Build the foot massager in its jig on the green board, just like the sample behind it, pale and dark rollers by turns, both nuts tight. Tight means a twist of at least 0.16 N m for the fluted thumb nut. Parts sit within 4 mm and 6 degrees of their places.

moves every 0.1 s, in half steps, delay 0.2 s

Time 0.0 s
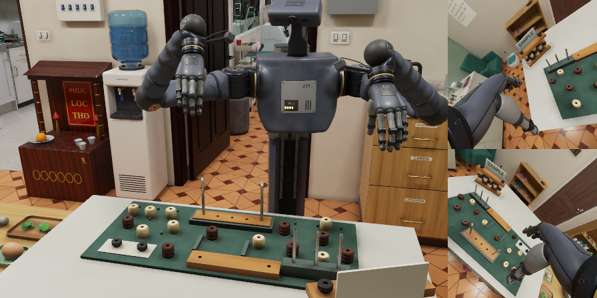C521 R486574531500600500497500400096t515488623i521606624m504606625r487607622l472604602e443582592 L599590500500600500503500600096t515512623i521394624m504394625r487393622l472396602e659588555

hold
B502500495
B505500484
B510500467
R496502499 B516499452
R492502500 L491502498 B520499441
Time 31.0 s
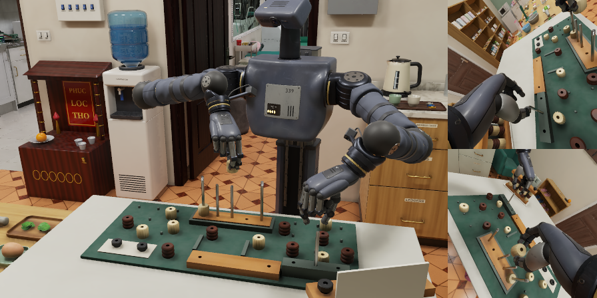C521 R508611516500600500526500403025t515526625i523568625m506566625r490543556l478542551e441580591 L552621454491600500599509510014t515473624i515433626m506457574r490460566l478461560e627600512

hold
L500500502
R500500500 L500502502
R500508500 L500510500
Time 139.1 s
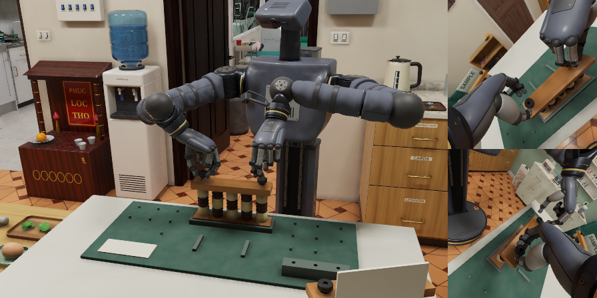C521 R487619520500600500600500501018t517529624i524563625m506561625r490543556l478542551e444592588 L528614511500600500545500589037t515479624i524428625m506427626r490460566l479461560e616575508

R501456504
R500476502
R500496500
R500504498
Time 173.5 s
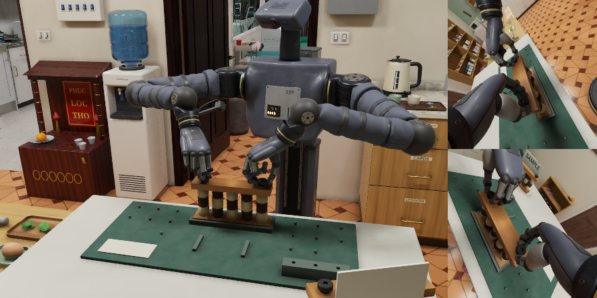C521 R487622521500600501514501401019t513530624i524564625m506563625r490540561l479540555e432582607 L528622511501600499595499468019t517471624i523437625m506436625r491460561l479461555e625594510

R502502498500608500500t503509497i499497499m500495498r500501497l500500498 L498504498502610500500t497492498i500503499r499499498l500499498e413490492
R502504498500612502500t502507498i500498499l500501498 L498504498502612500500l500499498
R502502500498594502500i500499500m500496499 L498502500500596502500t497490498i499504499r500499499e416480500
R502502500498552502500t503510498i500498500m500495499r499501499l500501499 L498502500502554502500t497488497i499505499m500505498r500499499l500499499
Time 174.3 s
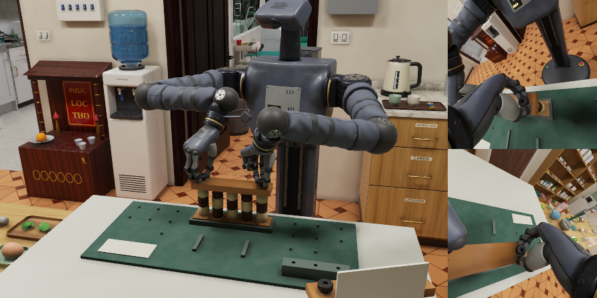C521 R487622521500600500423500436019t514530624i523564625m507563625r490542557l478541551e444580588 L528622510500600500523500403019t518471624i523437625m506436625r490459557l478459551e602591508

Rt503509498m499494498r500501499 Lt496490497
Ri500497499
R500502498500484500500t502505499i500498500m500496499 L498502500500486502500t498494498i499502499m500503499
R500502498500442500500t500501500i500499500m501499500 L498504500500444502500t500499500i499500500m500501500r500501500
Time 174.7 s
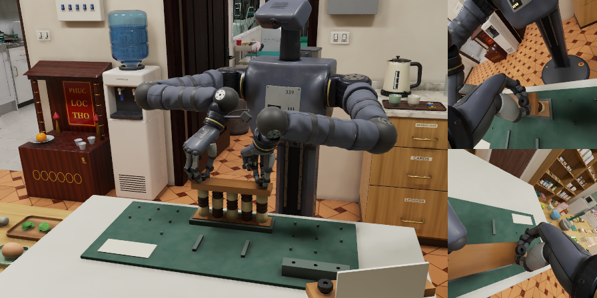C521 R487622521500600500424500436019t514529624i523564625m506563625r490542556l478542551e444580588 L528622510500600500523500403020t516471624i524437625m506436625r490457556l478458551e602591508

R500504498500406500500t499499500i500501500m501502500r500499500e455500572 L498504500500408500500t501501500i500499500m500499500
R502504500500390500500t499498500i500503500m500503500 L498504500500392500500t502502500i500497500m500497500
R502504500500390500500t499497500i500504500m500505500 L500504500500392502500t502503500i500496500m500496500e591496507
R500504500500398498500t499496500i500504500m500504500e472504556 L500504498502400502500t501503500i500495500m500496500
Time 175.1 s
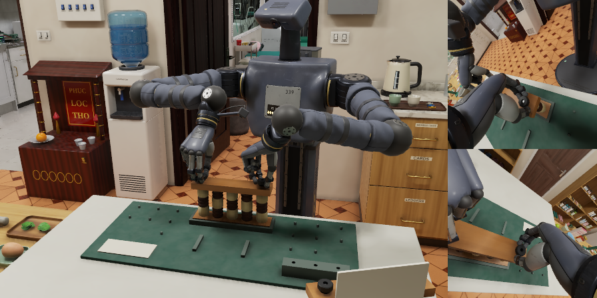C521 R487622521499600501472501404022t515528624i523566625m506564625r490542556l478542551e436581600 L528622511501600499573498431023t515473624i524436625m506435625r490458556l478458551e617593509

R500504500500406498500m500504500 L500502498502406502500t501503500m500496500
R498502498498408498500t499497499i500503500 L500504498500410502500i500497500
R498502498498410498500 L500504500500412502500i500498501e519494504
R500502498500410498500t499500500m501501501 L500504500500410500500t501500500e492524501
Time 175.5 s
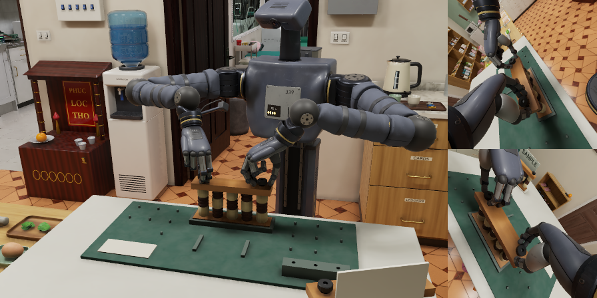C521 R487622521499600501542501409030t514524624i523569625m506569625r490542556l478542551e432582608 L528622511500600500600500496031t516477624i524432624m506430625r490458556l478458551e629590510

R500502498500404500500 L500504500500406500500i500498501e467534498
R498502498500400500500t501503501i501497501m500496501r500499510l501497509 L498504498500400500500t501498500i500503501m500504501r500502510l501503508
R498504498500396500500t501504500m500496500 L496504499500394500500i500504500
R498504500500418498500t501505500i500496500 L494504503500418498500m500505500
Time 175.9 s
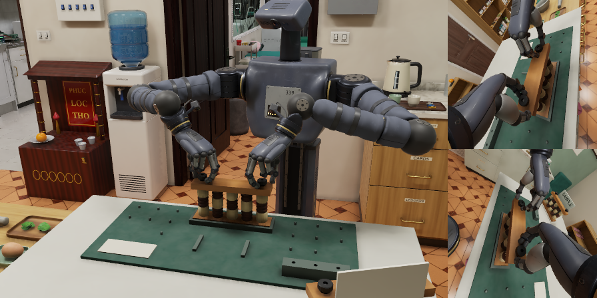C521 R488622521499600500591501458030t514524624i523570625m507567625r490541558l479540553e436586600 L529622510500600500579500561036t509482624i524433625m506430625r490459558l479459553e625594510

R498504500500498500500t501501500i500499500 L496504503499498496500t504494499m500501499
R498504500500572502500t500505499i500497499m499497499r500500499l500501499 L500504502500570498500t502489498i499504499m500503498r500500499l500499499
R500504502500600502500t501509498i499495499m499495498r500500497l500500497 L504504501500598498500t502484497i499506498m500505498r500500497l501500497
R502504500500602500500t502513496i499493498m499493497l501500497e469478561 L504504499500602498500l501500497e551494509
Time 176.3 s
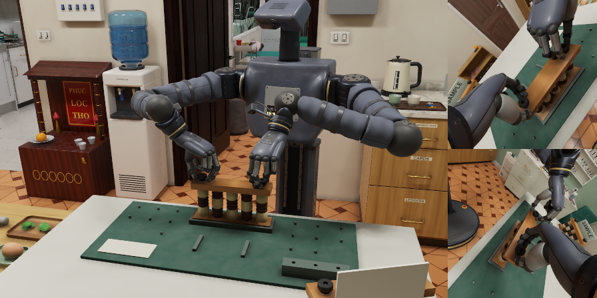C521 R487622521500600500594500466023t514528624i524566625m507564625r490541566l479539560e437588598 L527622511500600500574500568025t515475624i524437625m506435624r490460566l479461559e622594509

R500502500500598498500t503513497i499495499r500500497l501500497 L501504496502598500500t500490498i499506499m500505499r500500497l501500497
R500502500498592500500m500494498r500500497l501501497 L501502496502592502500i499506499r500500497
R502502500498592500500e496488509 L502504498500590502500i499507499l500500498e500508500
R502502500498594500500r500500497l500500498 L499504496500594500500t499489497m499505498r500500497l500500498
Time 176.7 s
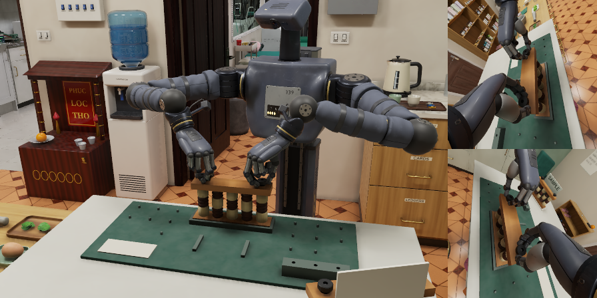C521 R487622521500600501549501413019t513530624i523564625m506563625r490540562l479539556e432583608 L528622511500600500600500503019t517471624i523438625m507437624r490460562l480461555e629594511

R502504498498598500500t504512497m500493498l500500498 L499504496500598498500i500508498m499506498l500500498
R502504498500604500500t504511497r500501497l500500498 L499504496502606500500t498489497r500499497l500499498
R502504498500610500500 L500504498502610500500e413496492
R502504498498612502500t503510497i499497499m500494498r500501498l500501498 L500504498500612500500
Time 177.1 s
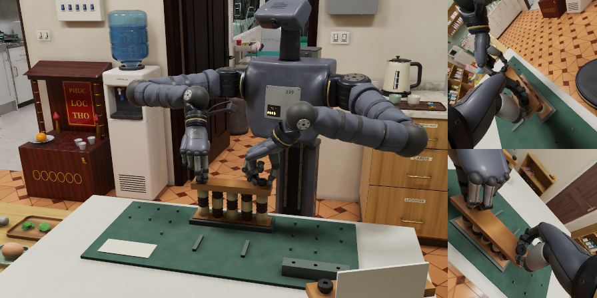C521 R487622521500600501479501402019t514530624i523564625m506563625r490541559l479540553e435581602 L528622511500600499577500437019t517471624i524439625m506437624r491460559l479461553e618595509

R502504498498598502500t503509497m500495498 L500504498500600500500i499506498m500504499r499499499l500499499e413482500
R502502498498556502500m500494498r499501499 L500504498502558500500t497491498i499505499m500503499r499499499
Rt504511497i500496499l500501499 L498504498502520500500l500499499
R502502498500504500500t504512497r499501499 Lr500499499l500499499
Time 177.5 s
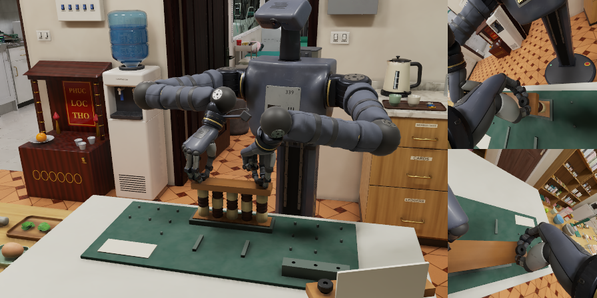C521 R487622521500600500425500434019t513529623i523564625m506563625r490542557l479541551e443580588 L528622511500600500524500403019t517471624i524439625m506437624r490459557l479459552e602592508

Rm499493497r500501499 Lt498492498i499504499
L498504498500502500500t498493498m500503499r500499499
R502502498498486500500t502508498i499497499m500495498 L498504498500488500500t499495499i499502499m500502499
R500502498500446498500t500502500i500499500m501499500 L498504498500448500500t500499500i500501500m500501500
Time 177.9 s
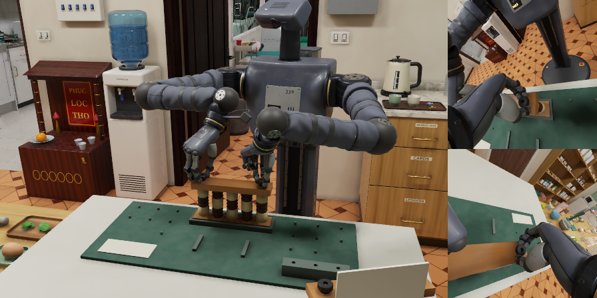C521 R487622521500600501423500436019t514530623i524564625m506563625r490543556l478541551e444580588 L528622511500600500522500403019t516472624i524439625m506437625r490458556l478458551e602592508

R502502498500408498500t499499500i500501500m501501500e453502572 L498504498500410500500t500501500i500499500m500499500r500501501
R502502500498392498500t499497500i500502500m500503500 L498504498500394502500t501502500i500497500m500498500
R502502500498392498500t499497500i500504500m500504500 L499504496500392502500t501503500i500495500m500496500e593498507
R502502498500398498500e472500556 L499504496500398502500t501504500i500495501m500496500
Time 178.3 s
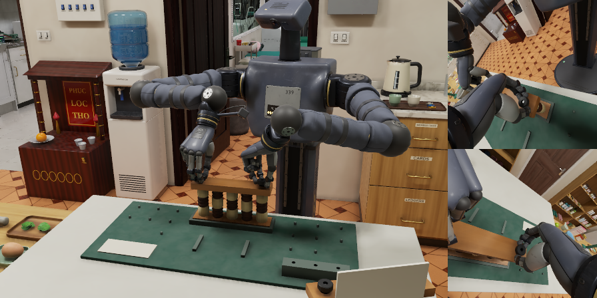C521 R487622521500600501470501405022t514528624i523566625m506564625r490543556l478541551e436581600 L528622511501600499571499430022t515474624i524439625m506435625r490458557l478458551e616594509

R502502498498404498500t500499500m500502500 L500502498500406502500i500496501
R500502498498408498500i501501500 L500504498500410502500i500496501
R498502498498412498500 L500504498500412502500t500499500e521494504
R498502498500410498500 L500504500500410500500i500496500e496524503
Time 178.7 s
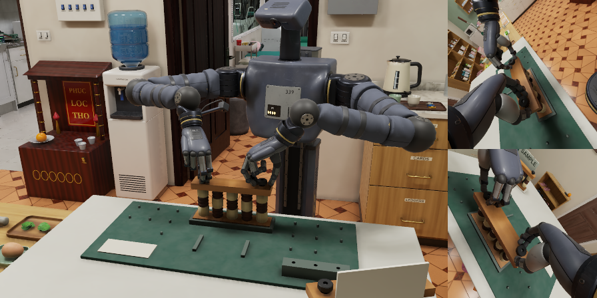C521 R488622521499600501541501409027t514526624i523569625m506567625r490543556l478541551e432582608 L528622511500600500600500494029t516477624i524435625m506431625r490459557l478458551e629591510

R498502498500406500500 L500504500500406500500e471538499
R499502496500400500500t500503501i500498501m500497501r500498510l501498509 L500504498500400500500t500495500i500502500m500504500r500501509l501503509
R500502498500396500500m500497501 L498504498500394498500
R500502500500412498500t500500501i500497501 L498504498500412498500i500504500m500504500
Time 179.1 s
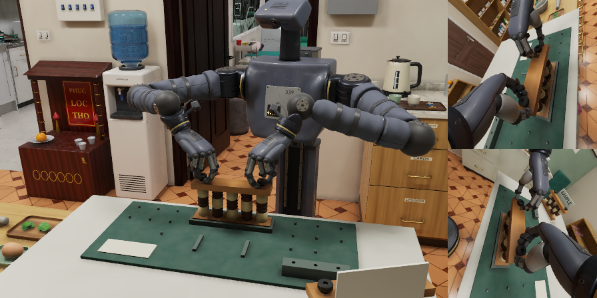C521 R487622521499600500590501457026t515526624i524568625m506567625r490542558l478541552e436586600 L528622511499600500580500560028t514475624i524432625m506432625r490459559l479459552e625595510

R500504498500490500500t500502500i500499500m500499500 L498504500500490498500t501499500i499500500m500499500
R500504498500568502500t499507498i499497499m500497498r500500499l500500499 L500504500500568498500t502494499i499502499m500502499r500500499l500499499
R500504500500600502500t500513496i499496498m500495497r500500497l500500497 L504504499500598498500t502489497i499504498m500504498r500500497l500500497
R500504502498602500500t501514496i499495498m500495498e467480563 L504504499500602500500t501487496i500505498m500505498l501500497e555498510
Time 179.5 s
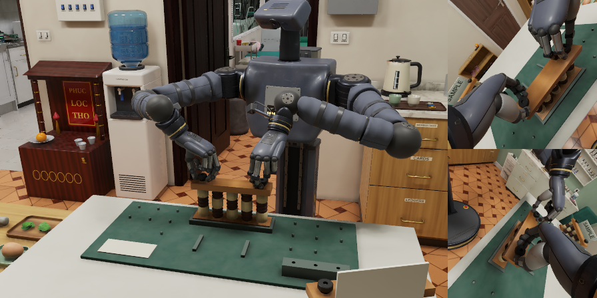C521 R487622521499600501595501468022t515528624i524566625m506564625r490541565l479539559e437588598 L527622511500600500572500569022t516472624i523436625m506435625r490460565l479461559e622595509

R502502500498596498500t504514496i499495499m500494498r500500497l501500497 L501504496500598500500t499489497i500505499m500506498r500500497l501499497e536490505
R502502500498592498500r500500497 L499502496500592502500r500500497l501499497
R502502500498592500500t505513497l501501498 L499502496500590502500t497490497
R502502498498594500500m499493498r500500497l500501498e504494491 L499502496502594500500r500500497l500500498e489508498
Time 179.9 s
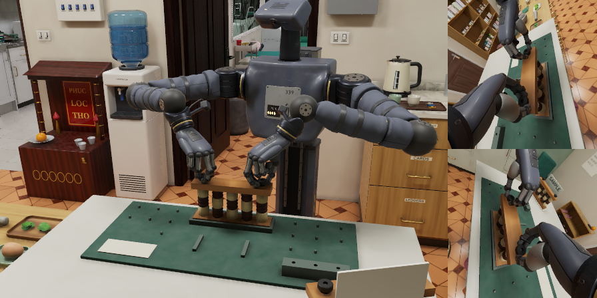C521 R487622521500600501550501414018t513530624i523564625m506563625r490541561l479539556e432583608 L528622511500600499600500505018t518470623i524437624m506436624r490460561l479460555e629594511

R502504498498596500500l500500498 L500504498502598500500
R502504498498602500500r500501497l500500498 L498504498500604500500r500499497l500500498
R502504498498610500500t505512497i500496499m500495498l500501498e536490430 L498504498500610500500
R502504498498612500500t505511497i500497499r500501498 L498504498502612500500
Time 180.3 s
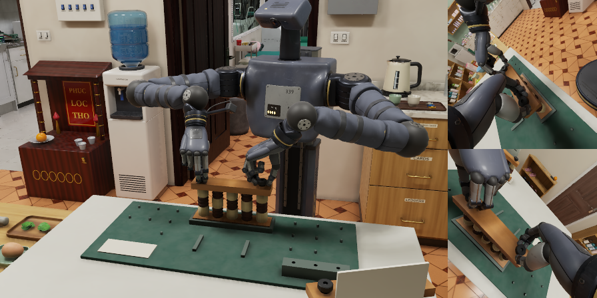C521 R487622521500600501482501402018t513530624i523564625m506563625r490541559l479540553e434582602 L528622511500600499579499439018t518470623i524438624m506436624r490459559l479460553e619595509

R502504498498590502500t504507499i500498500m500497499 L498502498502592500500t498492498i499503499m500503499l500499499e416482498
R501504496500512502500t501502500i499499500m500499500r500500501l500499501e510494486 L498502498502514500500t499498500i500501500m500501500l500500501
R501504496500434500500t501499500i499501500m500501500 L498504498500436500500t500501500i500499500m500499500r500500501l500500501
R502504500498398500500t500498500i500502500m500502500 L498504500500398502500t500502500i500497500m500498500
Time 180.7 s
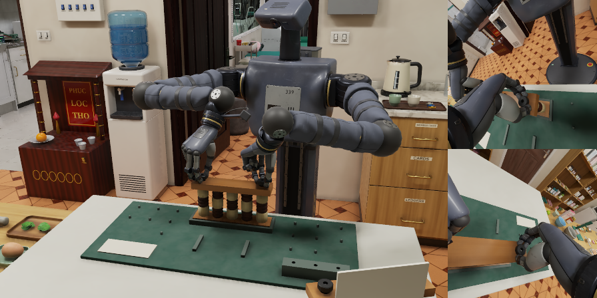C521 R487622521500600501436501423019t513530624i523564625m506563625r490541557l478541552e441580592 L528622510501600500539499408019t518471624i523438624m506436624r490459557l479460552e606593508

R502504500498390500500t499497500i500503500m500504500 L498504500500392502500t501503500i500496500m500497500
R502504498498396498500t499497500i501503500m500504500e470500559 L500504498502398502500i500497500
R500504500498404498500t499497500i500504500 L502504498502406502500
R498504500498410498500 L500504500500410502500
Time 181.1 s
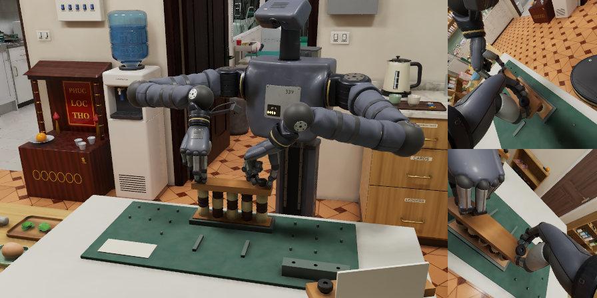C521 R488622521500600501506501400025t515527624i523567625m506567625r490541558l478540553e433581605 L528622510501600499592499460025t516474624i524434624m506433625r490459558l479460553e624594510

R496504499498412498500t498498499 L498504502500412502500t502500500
R498504498500410498500m500501500 L498504502500412500500t503500500e500514502
R498504498500406500500t498498500i501501500 L500504500502406500500e478536500
R500504498500400500500t501502501i501498501m500497501r500499508l501499507 L500504498500400500500t499499501i500501501m500503501r500501508l500501507
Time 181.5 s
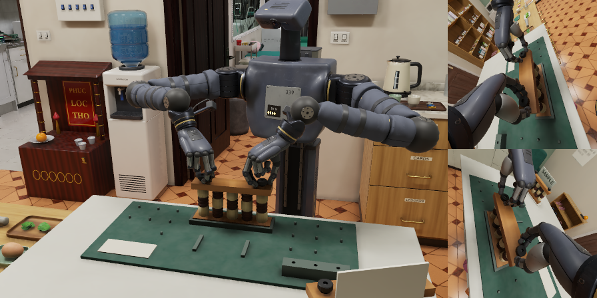C521 R487622521500600501567501426030t513524623i523570625m506568625r490541558l478540553e433584606 L528622511500600499597500525026t517474624i524434624m506433625r490459558l479460553e629593511

R500504500500396500500t502503501i501497501 L500504498500396500500t497498501i500502501
R500504500500406500500t502504500i500496500m501496500 L498504500500406500500m500503501
R498504500500480500500t501505500i500495500 L498506500500480498500i499500500m500501500
R498504498500562502500t500505499i500497499m500497499 L498506500500562498500t502494498i499502499m500502498r500500499l501500499
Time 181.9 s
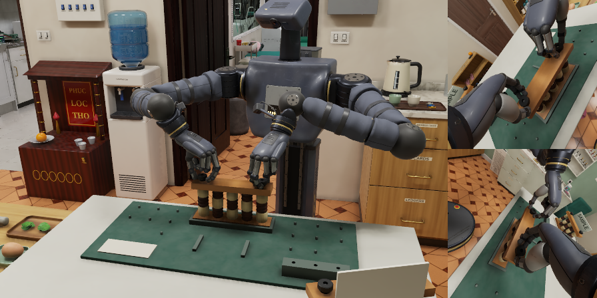C521 R487622521500600500599500489025t515526624i524568626m506565625r490540566l479539559e440588593 L528622510499600500556500583023t514473624i524435625m506435625r491460566l478461559e617596509

R500504500500598502500t500510498i500496499m500496498r500500497l500500498 L502506502500598498500t502488497i499504499m500504498r500500497l501500497
R500504500500602500500t503513496i499495498m499493497e466482566 L504506499500602500500t500487496i500505498m500506497e557498510
R500504500498598500500r500500497l501500497 L501504496500598500500i500505499m500507498r500500497l501500497e538490505
R502504500498594500500t505512497i499495499m500493498r500500497l501501497 L499504496500592500500t498490497m500507498r500500497l501500497
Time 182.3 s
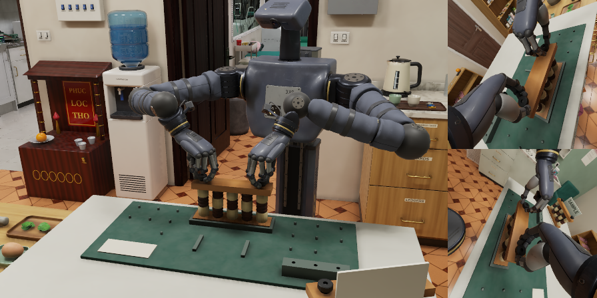C521 R487622521499600501578501437019t513529624i524564625m506563624r490540564l479539558e434586604 L528622511500600500592500539019t517470624i523437625m506436625r491460564l479461557e627596511

R502504500498592498500t505512497r500500497 L500504498500590500500t496490497
R502504500498592500500t506512497m500494498r500500497l500500498e503494495 L500504498500594500500r499500497l500500498e489508498
R502504500500596500500r500500497l500500498 L500504498502598500500t496489497r499500497l500500498
R504504499500604500500 L500504498502604500500
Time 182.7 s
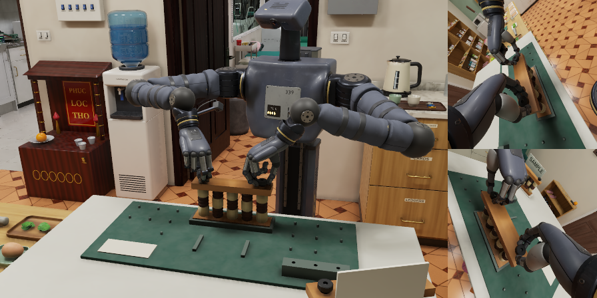C521 R487622521500600501520501402018t513530624i524564625m507562625r490540561l479540555e432582607 L528622511500600499596500473018t519470624i523438625m506437625r491460560l480461554e626596510

R502504498498608500500r500501497l500501498 L500504498502610500500t492489497r500499498l500499498
R502504498498610502500e546488420 L500504498500614500500e403486494
R504504497498604502500 L500504498500606500500t487490497i500505499m500503499
R502504498498566502500t508512497r499501499l500501499 L500502498502568500500r500499499l500499499
